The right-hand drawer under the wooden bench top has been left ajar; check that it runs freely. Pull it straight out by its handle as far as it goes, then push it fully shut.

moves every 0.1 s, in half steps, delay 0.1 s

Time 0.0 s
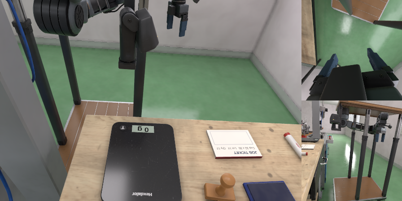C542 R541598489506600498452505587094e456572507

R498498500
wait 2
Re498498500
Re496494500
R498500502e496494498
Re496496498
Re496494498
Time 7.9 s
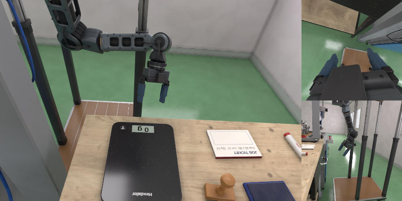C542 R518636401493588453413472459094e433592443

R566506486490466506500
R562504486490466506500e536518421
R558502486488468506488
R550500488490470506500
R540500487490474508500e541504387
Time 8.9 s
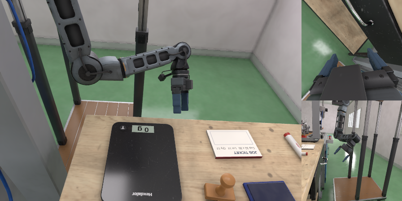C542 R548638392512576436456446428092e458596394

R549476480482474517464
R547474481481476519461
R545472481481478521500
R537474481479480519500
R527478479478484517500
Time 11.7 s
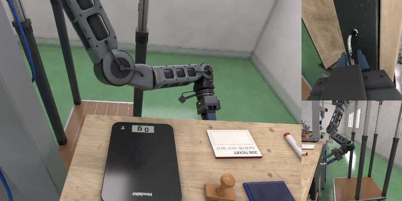C542 R570637365515555417501417445035e483582376

R498496502500500500465
hold
hold
hold
hold
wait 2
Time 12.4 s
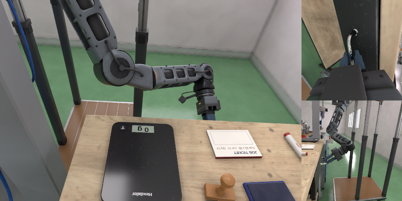C542 R570637365514555418501417445016e483582376

hold
hold
hold
R500494516500498500500
R499494534500496500500
R500494562502494498500
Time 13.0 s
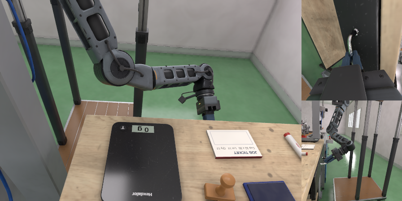C542 R570638365514555418500417445012e483583377

R499494582504492498500
R499494600506492496500
R499494610506490496500
R499494614506490496500e517500539
R499494612506490496500e521496541
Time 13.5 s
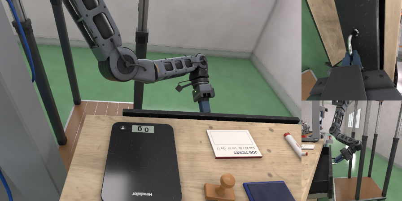C542 R570638386519558420500419441012e485584385

R499494608506490496500e521496543
R499494608506490496500
R499494608504492496500
R499494608506492496500
R499494608506490496500
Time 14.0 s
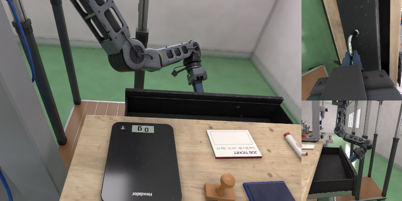C542 R570638415524561425500422437012e491582399

R499494608506490496500
R499494606506492496500
R499494602506492496500
R501494586506492496500
R500494568
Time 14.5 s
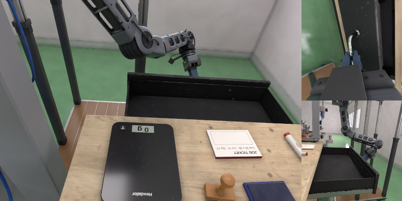C542 R569638443530564429501426433012e497579415

R499494546504496498500
R499494534
R501494524
R501494522
R500494516
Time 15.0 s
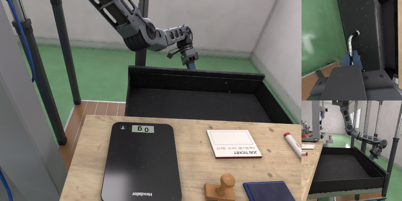C542 R569638455532566432501428431012e500576424

hold
hold
R500494500
R501494480500496500500
R500494446498498500500e494516450
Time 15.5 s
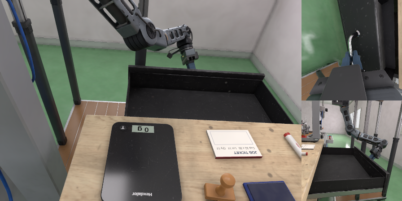C542 R569638454532566432501428431012e500576424

R501492416494502502500
R501492398492504504500
R501492392490504504500
R501492388490504506500
R501492388492506506500
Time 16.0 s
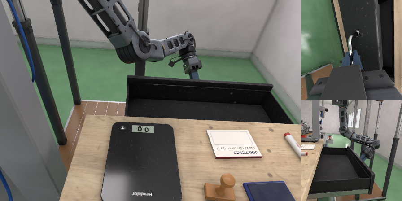C542 R570638431530563428501425434012e495581409

R501492390492506506500
R501492390492506506500e480506441
R501494390494506506500e480502441
R501494388494506506500e480502445
R501494388494506506500e480500451
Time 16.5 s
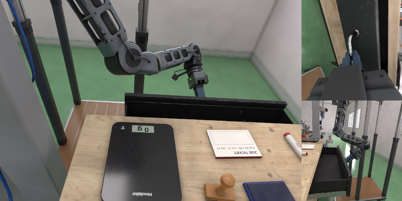C542 R570638402524559423501421439012e488584393

R501494388494506506500e483498453
R501494388494506506500
R501494390494508506500
R501494390494508506500
R501494392496506506500
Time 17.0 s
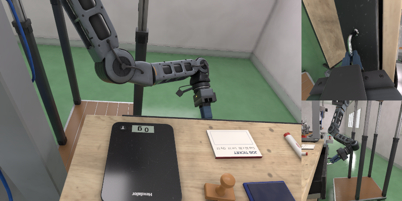C542 R570638373518555419500417444012e483584381

R501494406e491490460
R502494426e493490464
R500494448
R501494464
R501494474
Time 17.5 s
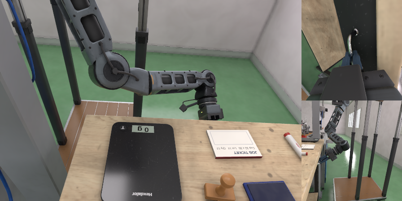C542 R571638353515555418501417445012e480582372

R501494482
R500494492
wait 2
R500494496500500502510
R500494498500500502524
hold
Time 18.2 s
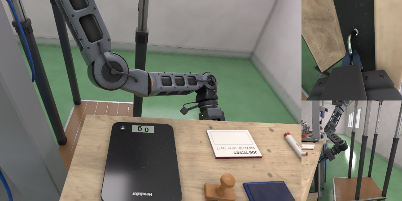C542 R571638350515555418501417445012e479582371

hold
hold
hold
hold
R498496504
R496492514
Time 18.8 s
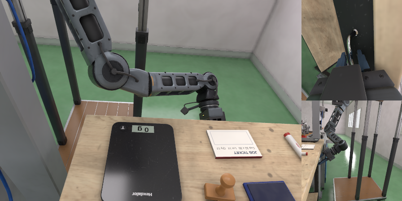C542 R571637350515555418501417445036e479581370

R495486530500500500511
R494476550
R492468568498500500523
R490464578
R488464580e511502520
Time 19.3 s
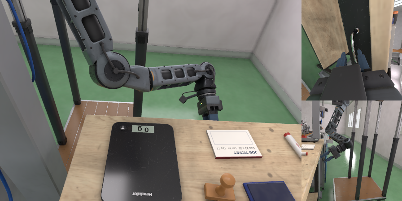C542 R569632362515554417502416445036e480583373

R490470566e512498516
R493478546
R497486524
R498494510
hold
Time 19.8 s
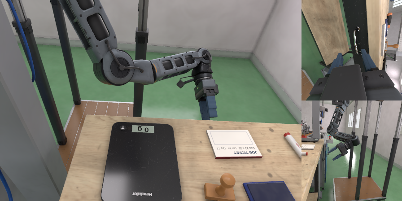C542 R568627375515554417501416445059e482583378

hold
hold
hold
hold
hold
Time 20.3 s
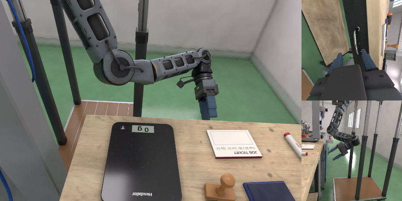C542 R568627375515554417502416445059e482583378

hold
hold
hold
hold
hold
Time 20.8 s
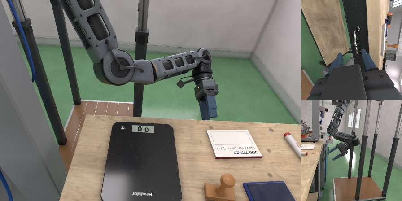C542 R568627375515554417502416445059e482583378

done
